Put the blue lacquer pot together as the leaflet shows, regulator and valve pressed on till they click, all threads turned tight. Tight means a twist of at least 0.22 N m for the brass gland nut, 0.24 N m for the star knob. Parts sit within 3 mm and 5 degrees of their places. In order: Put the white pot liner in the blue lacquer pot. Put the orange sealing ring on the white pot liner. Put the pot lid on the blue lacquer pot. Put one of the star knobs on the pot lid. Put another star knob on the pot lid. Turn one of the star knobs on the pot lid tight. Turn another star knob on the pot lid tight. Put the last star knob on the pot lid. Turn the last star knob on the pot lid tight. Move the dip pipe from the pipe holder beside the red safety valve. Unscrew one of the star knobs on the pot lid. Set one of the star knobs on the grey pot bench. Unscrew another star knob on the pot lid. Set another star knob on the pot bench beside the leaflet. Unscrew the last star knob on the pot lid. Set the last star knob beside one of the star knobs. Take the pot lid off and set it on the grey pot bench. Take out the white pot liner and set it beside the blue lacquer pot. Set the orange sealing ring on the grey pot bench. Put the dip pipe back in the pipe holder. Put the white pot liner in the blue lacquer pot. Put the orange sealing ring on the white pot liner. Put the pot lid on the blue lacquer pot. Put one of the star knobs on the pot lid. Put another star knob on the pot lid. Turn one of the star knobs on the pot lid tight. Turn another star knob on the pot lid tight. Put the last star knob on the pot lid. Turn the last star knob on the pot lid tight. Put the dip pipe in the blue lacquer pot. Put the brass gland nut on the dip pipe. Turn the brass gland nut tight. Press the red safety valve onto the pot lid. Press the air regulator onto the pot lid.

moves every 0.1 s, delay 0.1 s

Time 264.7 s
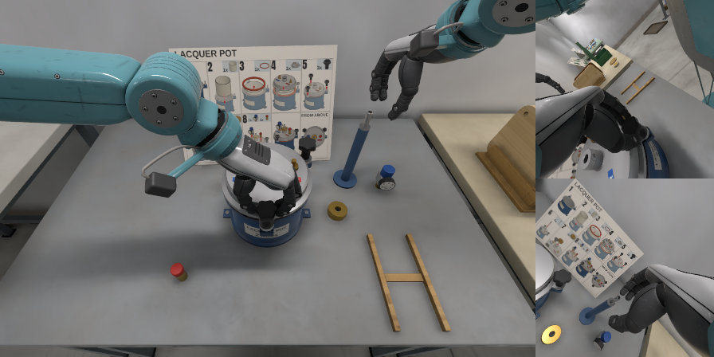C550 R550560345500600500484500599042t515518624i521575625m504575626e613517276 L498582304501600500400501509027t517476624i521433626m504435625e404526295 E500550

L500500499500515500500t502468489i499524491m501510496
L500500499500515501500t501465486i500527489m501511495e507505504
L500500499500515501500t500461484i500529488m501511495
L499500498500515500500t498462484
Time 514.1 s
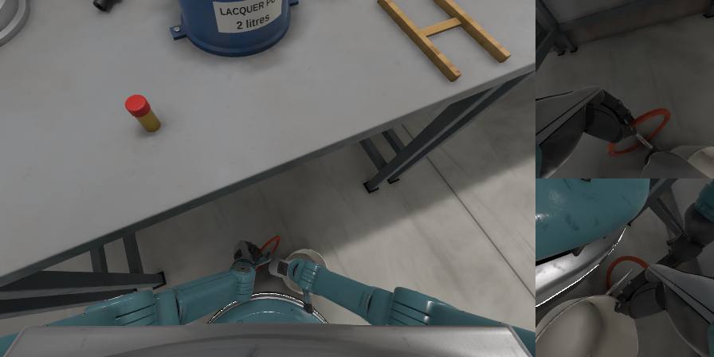C568 R512719258523597511405520524000t515542625i522553625m504554625e556605233 L489712269547588502565467432001t517462625i524446624m504446625e443605233 E500568

hold
L499499500500500500500
L499499501501500501500
L499499501501500502500
Rt507530485m501493497 L500499500501500503500
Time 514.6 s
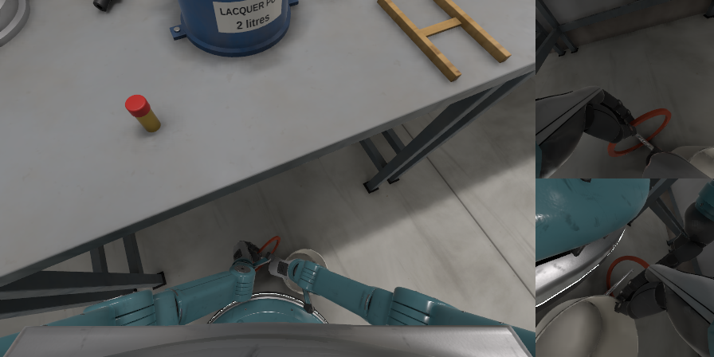C568 R512719258523597511405520524000t515542625i522553625m504554625e556605233 L489712269545589502566468432001t517462625i524446625m504446625e443605233 E500568

L499499500501500503500
L500499500501500502500
L500499500501500502500
L499499500501500503500
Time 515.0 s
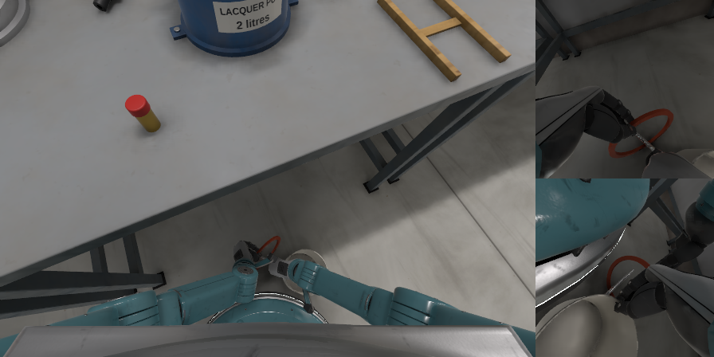C568 R512719258523597511405520524000t516542625i522553625m505554625e556605233 L488712269542591504567472431001t517462625i524446625m504446625e445605232 E500568

L499499500501500503500
L499499501501500502500
R501498499500500501500
R502495499500500502500 L500499500
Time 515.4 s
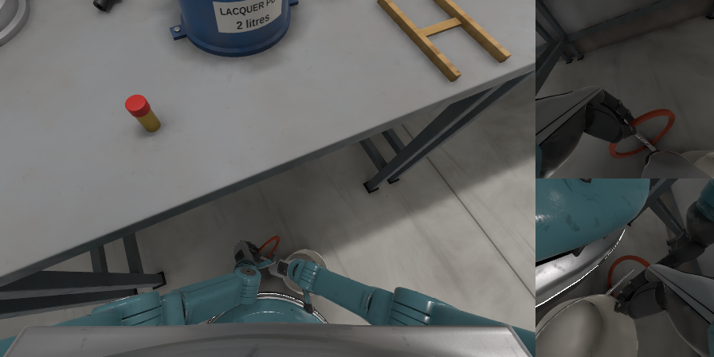C568 R512719258523597511405520524000t516542625i522553625m505554625e557605233 L488711269539592505568475431001t517462625i524446625m504446625e446604232 E500568

R503493499501500502500
R503493499501500502500 L500499500
R503494499501500502500
R503494499501500502500 L500499500
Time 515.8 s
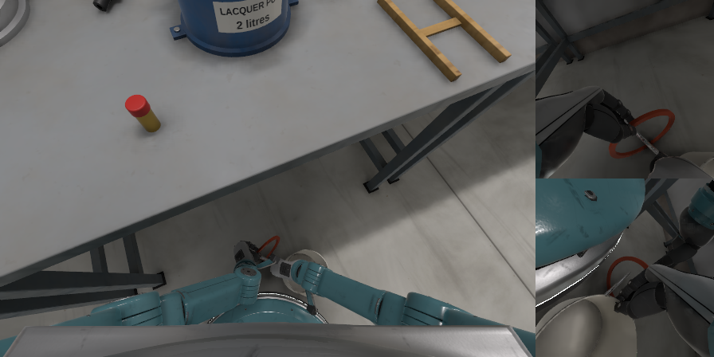C568 R513716258520597512404516524000t516542625i522553625m505554625e563605231 L488711269539592505568475431001t517462625i524446625m504446625e446605232 E500568

R503493499501500502500
R503493499501500502500 L500499500
R502494498501500502500
R503494498501500502500 L499499500
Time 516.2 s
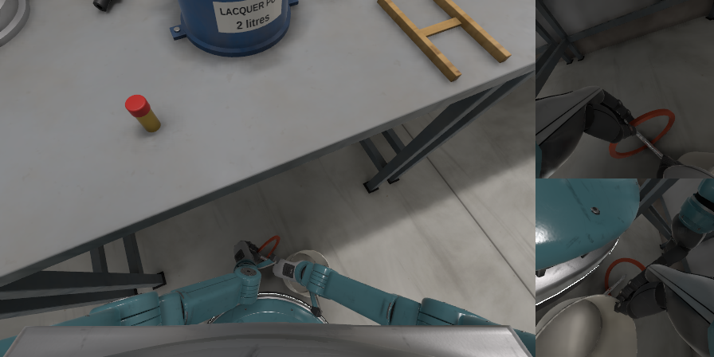C568 R514713257516598513404513525000t516542625i522553625m505554625e568605228 L488711269539592505568475431001t517462625i524446625m504446625e445605232 E500568

R503494499501500502500
R503494500 L500499500
R501496500500500501500
hold
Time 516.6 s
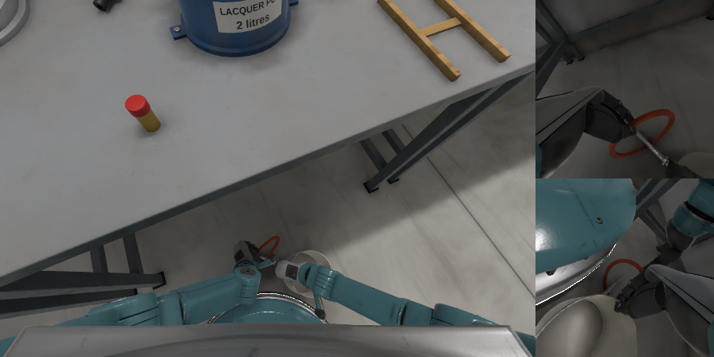C568 R515711257514598514404510525000t516542625i522553625m505554625e572604227 L488711269539592505568475431001t517462625i524446625m504446625e445605232 E500568

hold
hold
Lt505468484
hold
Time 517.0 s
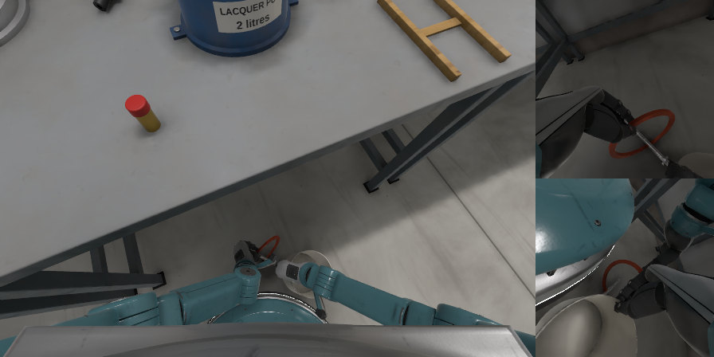C568 R515711257514598514404510525000t516542625i522553625m505554625e572604227 L488711269539592505568475431001t517462625i524446625m504446625e445605232 E500568

hold
hold
R505498500500500499500
R510497500499500498500
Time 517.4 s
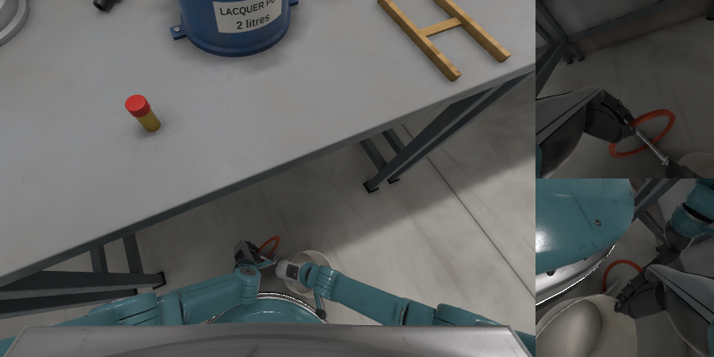C568 R515711257514598514404510525000t516542625i522553625m505554625e572604227 L488711269539592505568475431001t516462625i524446625m504445625e445605232 E500568

R514497501499500498500
R513496502499500498500
R513496502499500497500
R513496501499500497500
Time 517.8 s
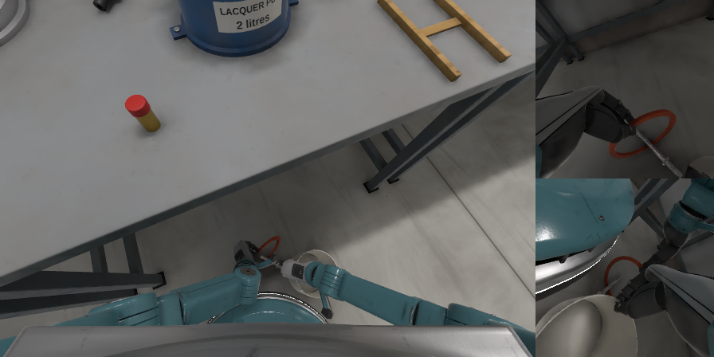C568 R521709257517598513404513525000t516542625i522553625m505554625e578603228 L488711269539592505568475431001t516462625i524446625m504445625e445605232 E500568

R513496501499500497500
R513496501 L500499500
R512496502499500498500 L500497500
R512497501499500498500 L499496500
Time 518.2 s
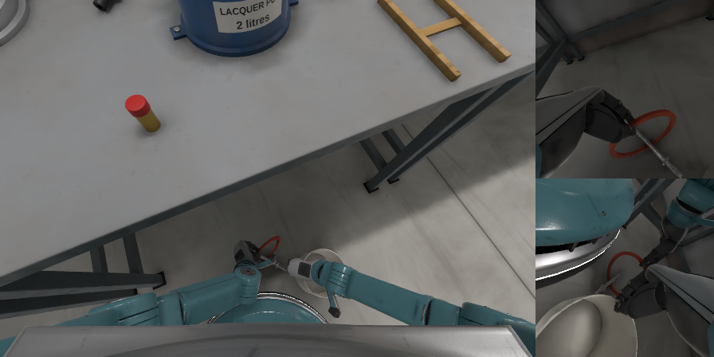C568 R527708258520597512404516524000t516542625i522553625m505554625e582601228 L488710269539592505568475431001t516462625i524446625m504445625e444605232 E500568

R507498501 L499495500
R504500500500500499500 L499495500
L499495500
L500495500
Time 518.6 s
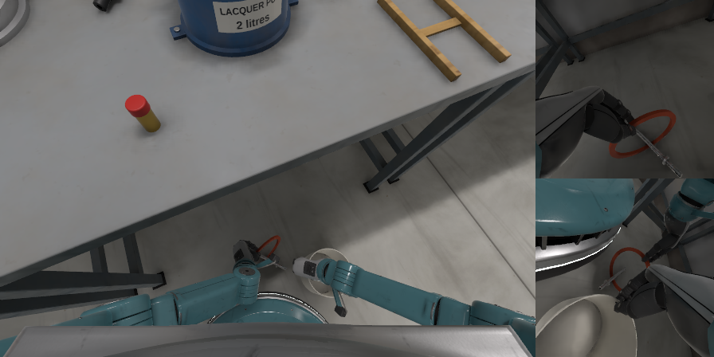C568 R529707258521597511405518524000t516541625i522553625m505554625e584601229 L488708269539592505568475431001t516462625i524446625m504445625e441605231 E500568

L499495501
L498495501
L498495501
L499495501
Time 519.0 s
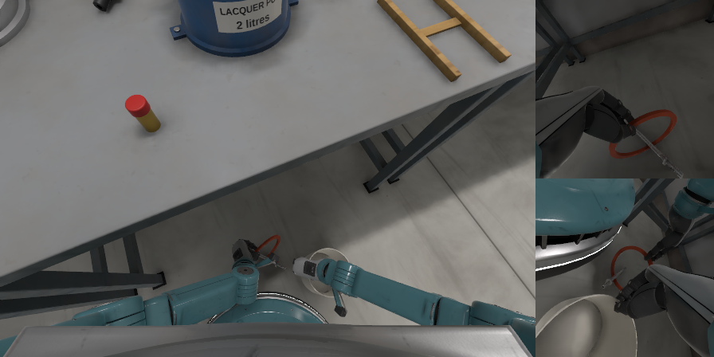C568 R529707258521597511405518524000t516541625i522553625m505554625e584601229 L487706270539592505568475431001t516462625i524446625m504445625e438605230 E500568

L498495501
L498495501
hold
hold
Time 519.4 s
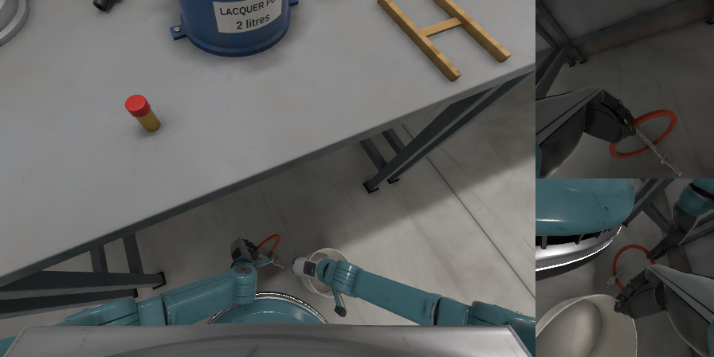C568 R529707258521597511405518524000t516542625i522553625m505554625e584601229 L487704270539592505568475431001t516462624i524446625m504445625e436605229 E500568

hold
hold
hold
Rt505530485m500494498
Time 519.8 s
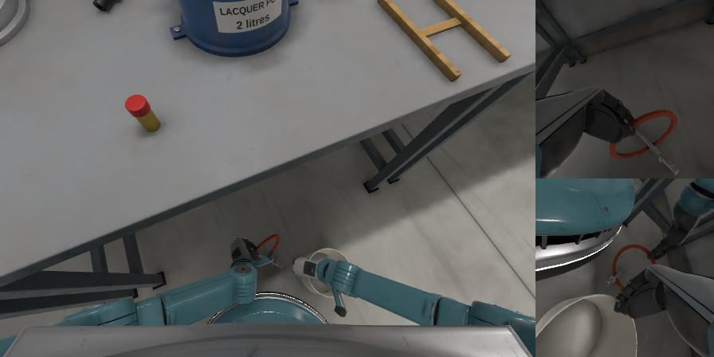C568 R529707258521597511405518524000t516541625i522553625m505554625e584601229 L487704270539592505568475431001t516462624i524446625m504445625e436605230 E500568

hold
hold
R503494501
R507487503500501499500
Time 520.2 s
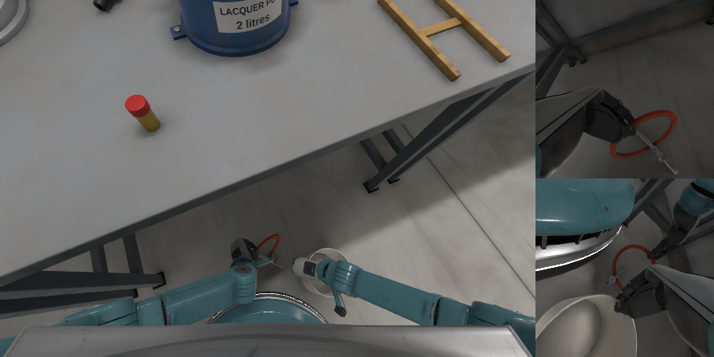C568 R529707258521597511405518524000t516542625i522553625m505554625e585600229 L487704270539592505568475431001t516462624i524446625m504445625e436605230 E500568

R513480505
R517474506500501499500
R521468508
R524462509499501499500
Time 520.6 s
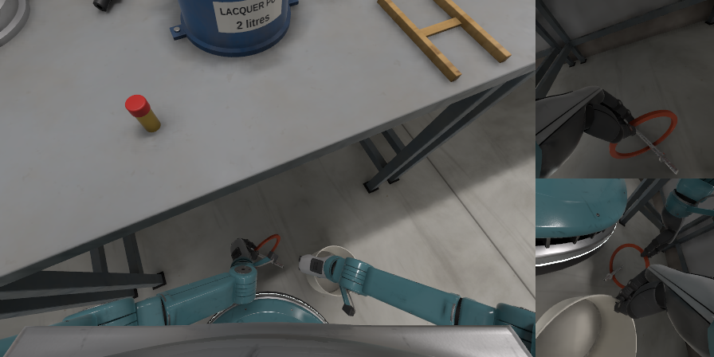C568 R536696261522597511405519526000t516542625i522553625m505554625e596595228 L487704270539592505568475431001t516462624i524446625m504445625e436605230 E500568

R526459510499501498500
R527459510500501498500
R526459510500501499500
R526458511499501499500
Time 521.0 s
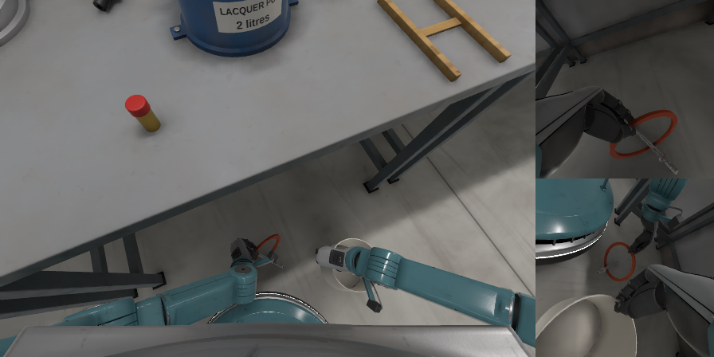C568 R546681264524597510406521527000t516542625i522553625m505554625e611583230 L487704270539592505568475431001t516462624i524446625m504445625e436605230 E500568

R525457511498500499500
R524457511498499499500
R523457512498497499500
R523456512498496499500
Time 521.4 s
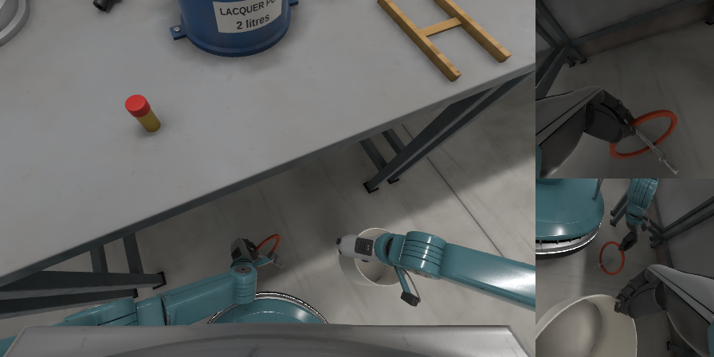C568 R557662269525597508406522526000t516542625i522553625m505554625e622568234 L487704270539592505568475431001t516462624i524446625m504445625e436605230 E500568

R522455513497496499500m500493496
R520455513497495500500
R519455514497494500500 Lm501509495
R519455514496493500500
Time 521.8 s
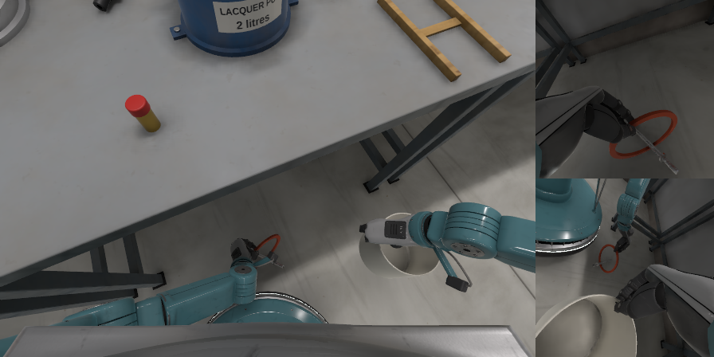C568 R566643274524597507404523518000t516541625i522553625m504554625e630551236 L487704270539592505568475431001t516462624i524446625m504445625e436605229 E500568

R518455514495492500500
R516455515495492501500 Lm499508496
R515454515494491501500
R515453515494490501500
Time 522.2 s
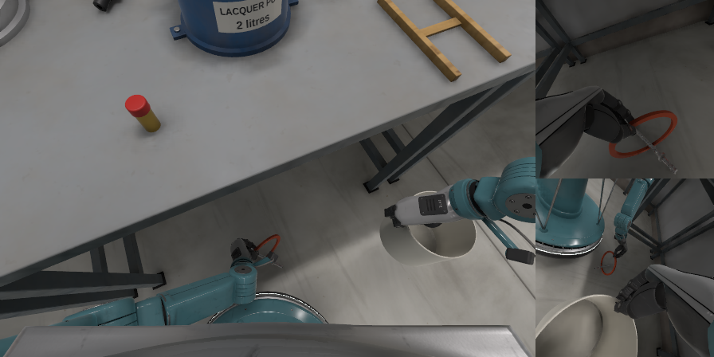C568 R574622281523597503403522503000t516542625i522553625m504554625e632540236 L487704270539592505568475431001t516461624i524446625m504445625e436605230 E500568

R514453515494489501500
R514453515495490501500 Li496518491m501510495
R512453513495491502500
R510452511496491502500
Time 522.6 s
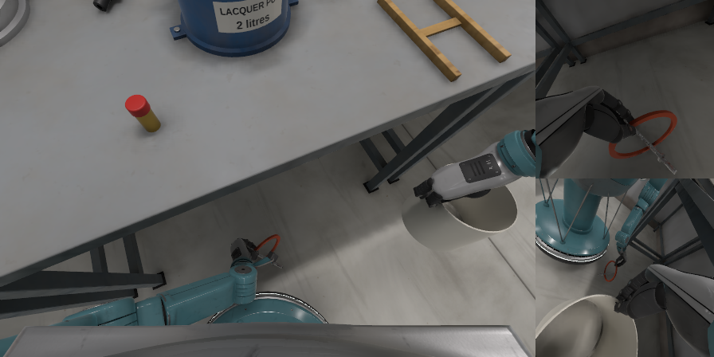C568 R579601287520598499403519487000t516541625i522553625m504554625e633535237 L487704270539592505568475431001t516461624i521446625m505445625e436605230 E500568

R507451508497491502500 Li499516492m500508496
R504450505498493502500
R501450501500494503500
R497450498501495503500 Li494519491m500509496
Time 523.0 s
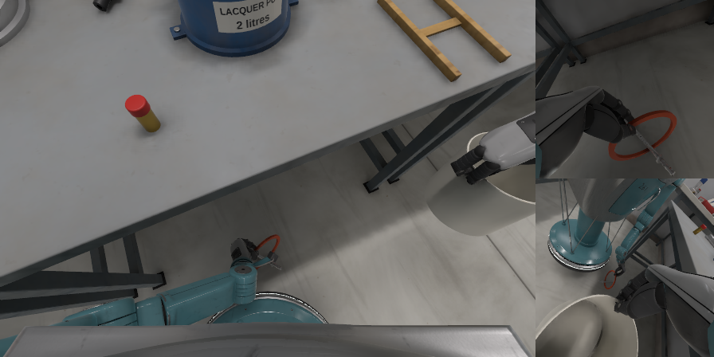C568 R581580289515599500404515475000t516542625i522553625m504554625e633534239 L487704270539592505568475431001t516461624i526447624m505444625e436605229 E500568

R494451494503496503500
R491452491504498504500
R488453487505499505500
R485454485506500505500
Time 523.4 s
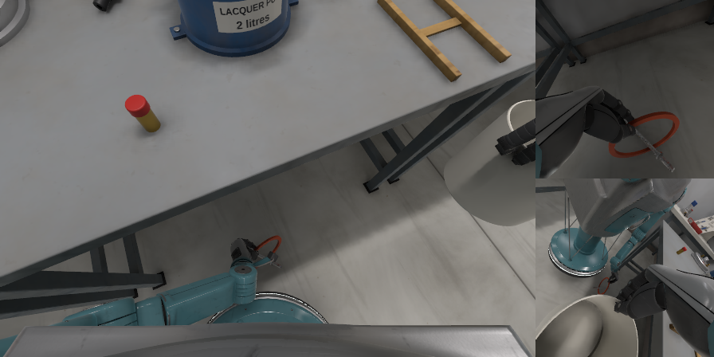C568 R577560286509599506405511472000t516541625i522553625m504554625e633530238 L487704270539592505568475431001t516461624i524446625m505444625e436605230 E500568

R483455484506500505500 Li496518491m500510495
R483456483507501506500
R483456482507501506500
R483456482507501506500e500496508 Lt507469485i498517492
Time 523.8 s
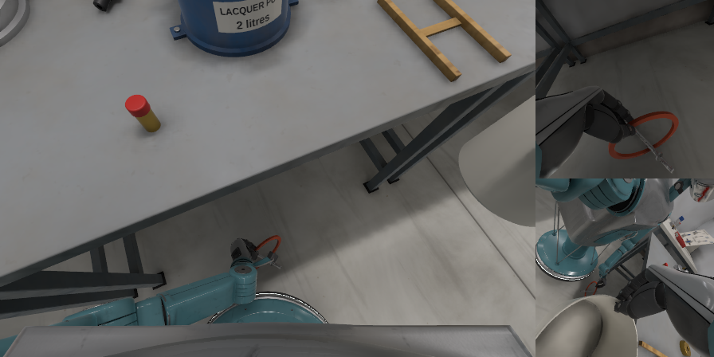C568 R570540279502599516404506474000t516542625i522553625m504554625e633527237 L487704270539592505568475431001t515461624i522445625m504445625e436605230 E500568

R482456483507500506500e498497516
R481457485507501505500 Li496518491
R476460494505504504500 Li492519490
R471466506504507503500
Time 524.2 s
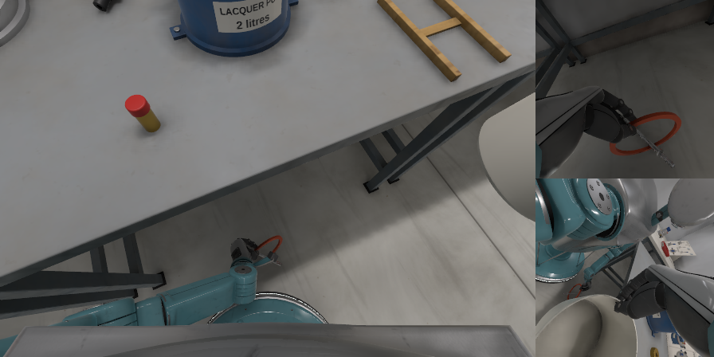C568 R563524273496597526403502476000t516542625i522553625m504554625e630526249 L487704270539592505568475431001t517462625i527447624m504444625e436605230 E500568

R467479521501511500500
R467491532499513497500 Lt506469484i496518491
R467499539497514496500
R468502542497515496500 Li498517492
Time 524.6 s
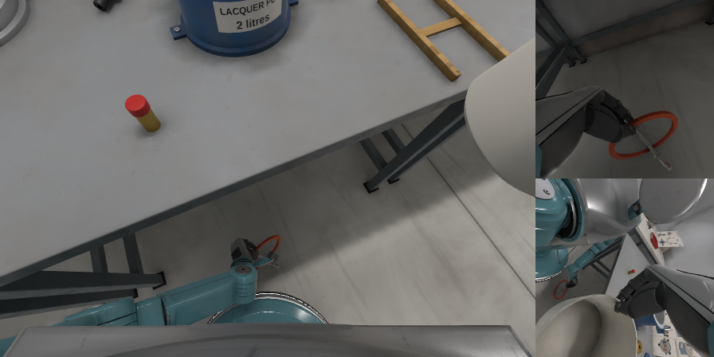C568 R550517283502596526400504492000t516542625i522553625m504554625e619519271 L487704270539592505568475431001t516461624i520445625m504445625e436605229 E500568

R468503542497515496500e473487530 Li501515494m501508497
R469503542498514496500
R469503542498514496500 Lt503470485i500518492m501506497
R469503543497515496500
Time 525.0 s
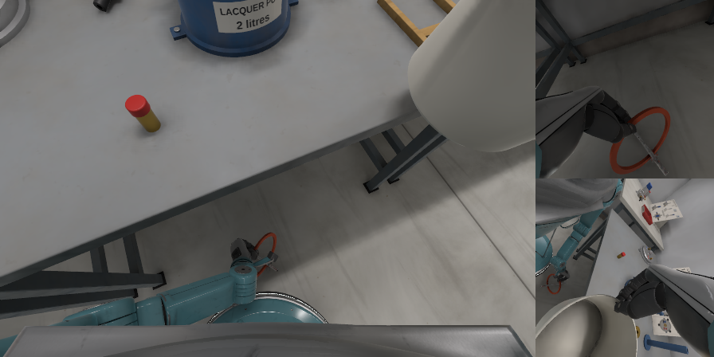C568 R536518300513597520401510512000t516542625i522553625m504554625e605514283 L487704270539592505568475431000t519460624i519443626m505447625e436605230 E500568

R469503543497515496500
R469503542498514496500 Lt502472486m500505498
R470504542498514496500
R471504540498514496500
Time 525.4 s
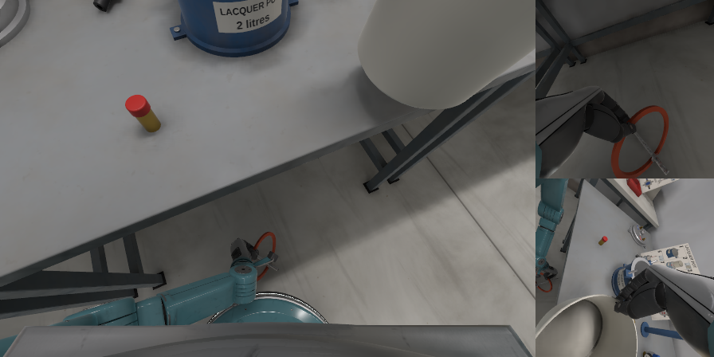C568 R522519319523597510408518534000t516542625i522553625m504554625e589509292 L487704270539592505568475431000t519459624i517443625m505447625e436605230 E500568

R476506535498512497500 Lt500472486
R481508528498509497500
R488512519499506498500
R493515512500503499500e494503503
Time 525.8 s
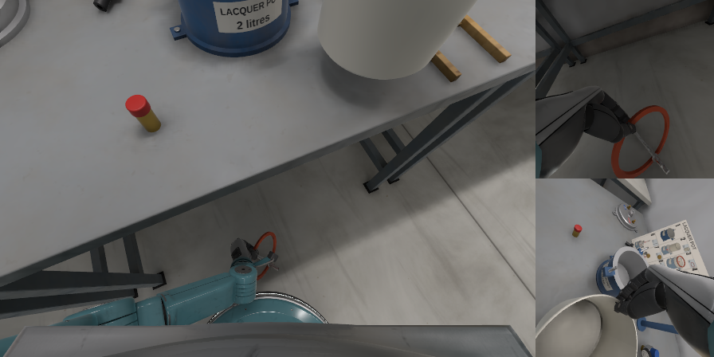C568 R513521330528596504414523546000t516542625i522553625m504554625e577507296 L487704270539592505568475431000t518459624i517443625m505447625e436605230 E500568

R497516506500502500500
R499514502 Lt499472486
R500509500
hold
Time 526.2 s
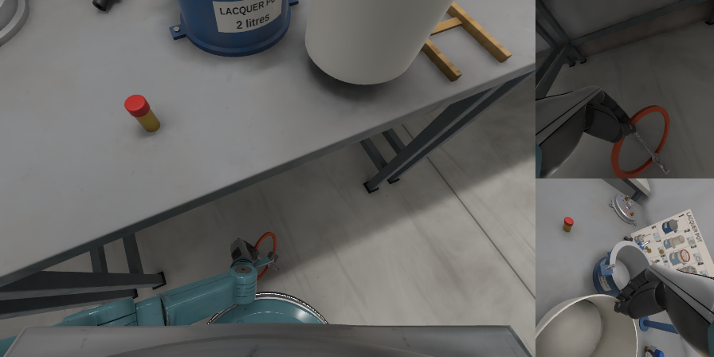C568 R512527332528596503415523548000t516542625i522553625m504554625e578509297 L487704270539592505568475431000t517459624i517443625m505446625e436605229 E500568

hold
Lt499472486i503520491
hold
hold
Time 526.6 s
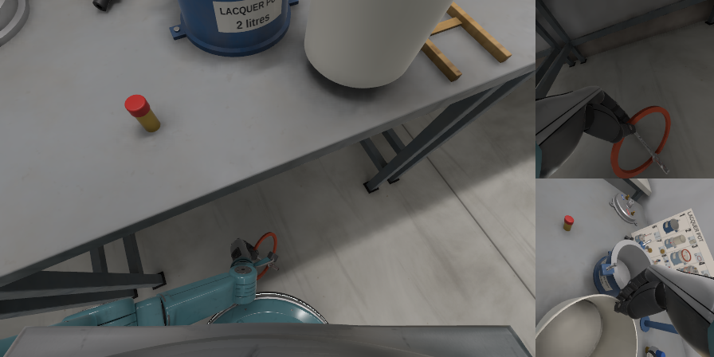C568 R512527332528596503415523548000t516542625i522553625m504554625e578509297 L487704270539592505568475431000t517459624i519443625m505445625e436605229 E500568

Lt499473487m500509496
hold
hold
R500500500
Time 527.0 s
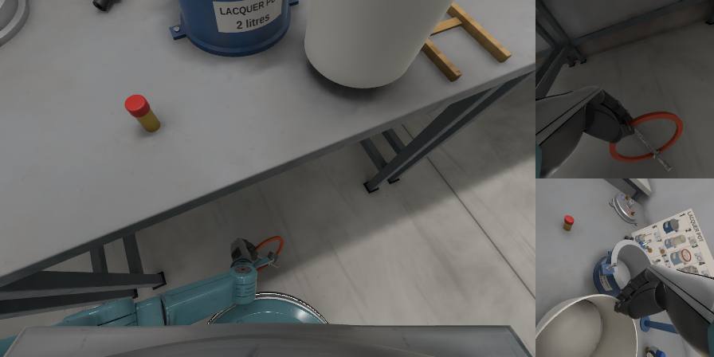C568 R512527332528596503415523548000t516542625i522553625m504554625e578509297 L487704270539592505568475431001t514460624i521445625m505443626e436605229 E500568

R500502500
R500504500
R500506500
R500506500
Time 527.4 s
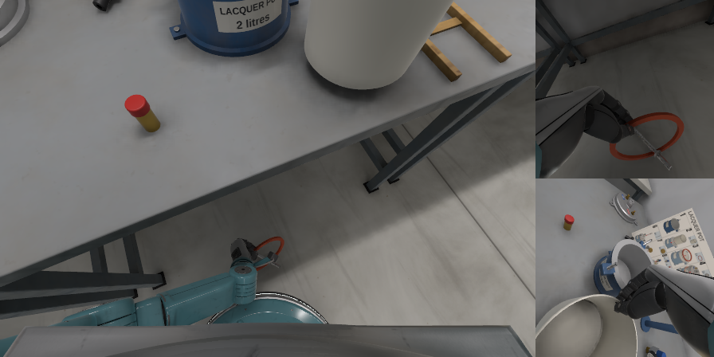C568 R512529332528596503415523548000t516542625i522553625m504554625e578510297 L487704270539592505568475431001t514460624i521445625m505443626e436605229 E500568

R500505500 Lt502472487m500511495
R500505500
R500505500
R500506500
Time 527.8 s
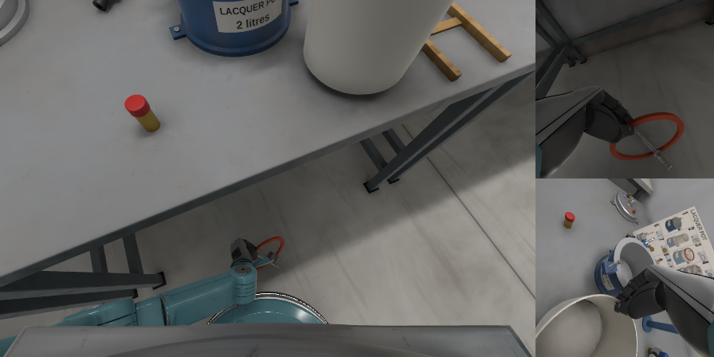C568 R512531332528596503415523548000t516542625i522553625m504554625e579511297 L487704270539592505568475431001t514460624i521445625m506443626e436605229 E500568

R500505500
hold
R500500500 L500500500t503472486i499517492m499512494
hold
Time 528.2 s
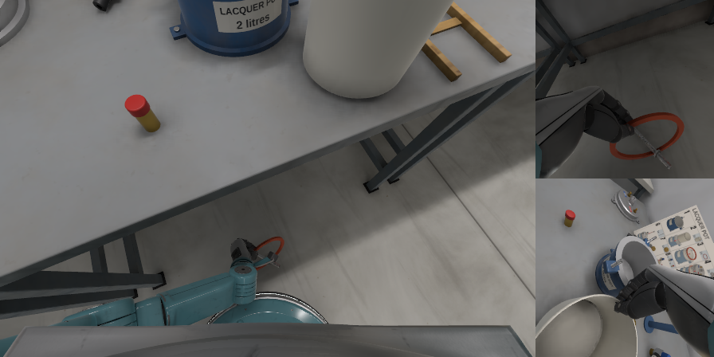C568 R512533332528596503415523548000t516541625i522553625m504554625e579512297 L487704270539592505568475431001t514460624i521445625m506443626e436605229 E500568

hold
hold
Lt505471486m501513493
hold
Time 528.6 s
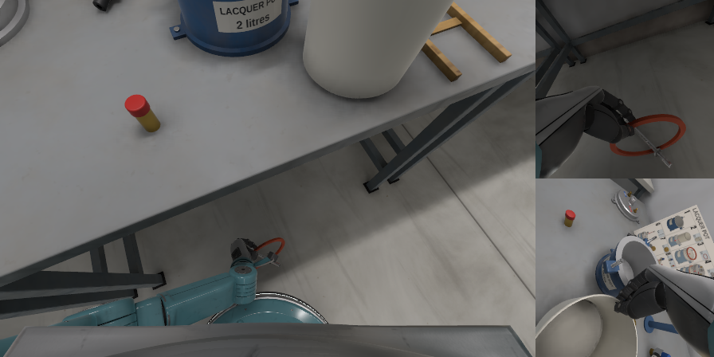C568 R512532332528596503415523548000t516541625i522553625m504554625e579512297 L487704270539592505568475431001t513461624i526447624m504443626e436605229 E500568

Rt503525489i498484493m500495498
Rt501510496i499494497m500498499
Rt500499500i499501500m500501500 Lt506471486i493516492m498512494
Rt499499500i497502500m500501500
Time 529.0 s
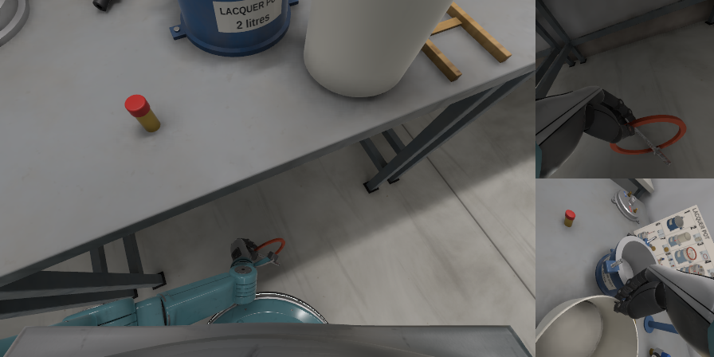C568 R512532332528596503415523548000t516540625i523553625m504555625e579512297 L487704270539592505568475431001t514461624i527447624m506442626e436605229 E500568

Rt500499500i499502500m500502500
Rt500499500i499503500m500502500 Lt507470486i491515492m501514493
Rt500495499i500505500m500505500
Rt500488499i499511500m500511500
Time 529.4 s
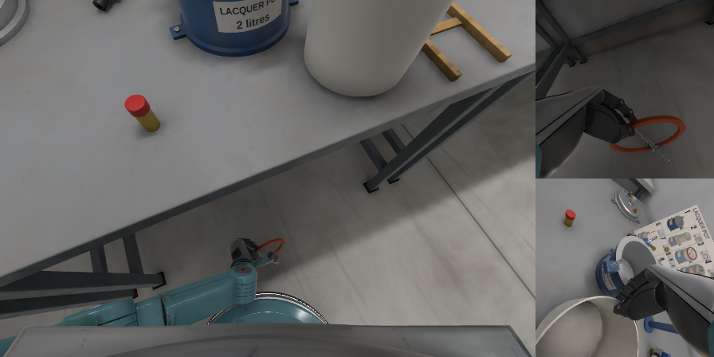C568 R512533332528596503415523548005t516538625i522557625m504558625e579512297 L487704270539592505568475431001t514461624i527448624m506443626e436605229 E500568

Rt500486499i499512500m500513500 Lt508470485i493516491m499512494
Rm500509500
Rt499495500m500505501
Rm500504501 Li498516493m500512494
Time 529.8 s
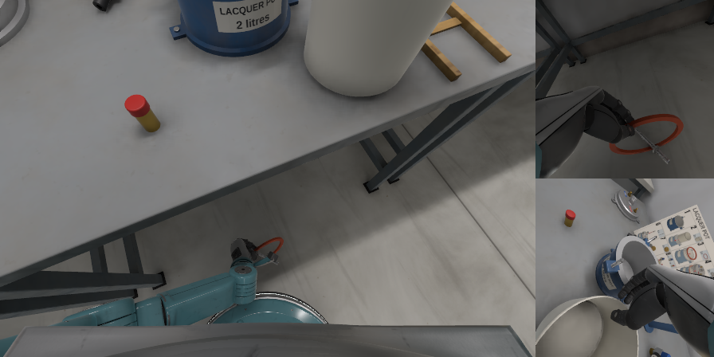C568 R512532332528596503415523548028t515524624i521568625m504567624e579512297 L487704270539592505568475431001t514461624i520445624m505444625e436605230 E500568

Rm500504502
Rm500505502
Lt506471486i501517493m500509496
Rm500506501
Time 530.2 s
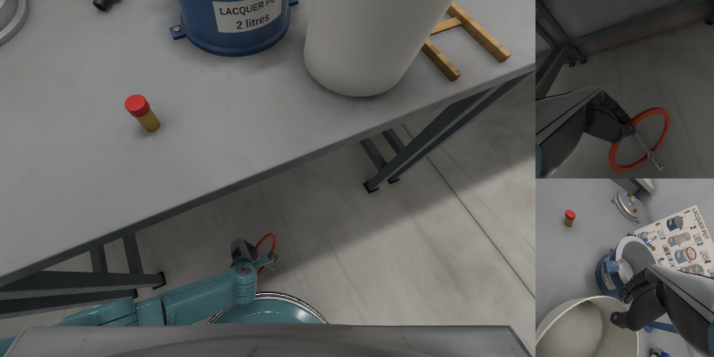C568 R512532332528596503415523548029t515524624i521569625m504567625e579512297 L487704270539592505568475431000t517460624i518444625m505447624e436605230 E500568

Rm500506501
hold
R499501500m500506502 Lt503472486i502518492
R499495500
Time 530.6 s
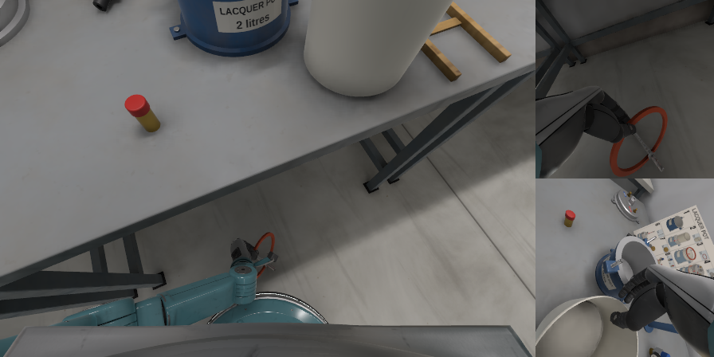C568 R512532332528596503415523548030t515524624i521569625m504568625e579512297 L487704270539592505568475431000t518460624i517443625m504447624e436605230 E500568

R499489500
R500483500m500501500
R501480500m500497499 Lt502472486m501506496
R500481500
